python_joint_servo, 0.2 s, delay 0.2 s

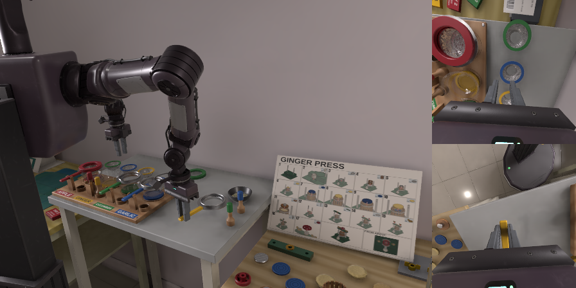R joints 66 118 -120 134 -42 -23 -58, 144 -399 61, 0 0 -100, 49 87 0, 15. L joints 94 8 -118 72 -64 12 48, 536 34 114, 0 0 -100, 95 -30 0, 24. Torso joints 916. Base. Camera -748 -776 636, 91 26 -33, 25 -97 -7
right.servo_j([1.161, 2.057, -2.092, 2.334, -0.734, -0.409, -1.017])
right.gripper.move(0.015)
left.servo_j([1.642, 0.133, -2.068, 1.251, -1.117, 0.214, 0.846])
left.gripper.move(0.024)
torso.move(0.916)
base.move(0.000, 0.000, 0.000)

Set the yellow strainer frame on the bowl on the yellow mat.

right.servo_j([1.188, 1.973, -2.002, 2.385, -0.868, -0.426, -0.849])
right.gripper.move(0.006)
left.servo_j([1.641, 0.131, -2.069, 1.247, -1.116, 0.216, 0.844])
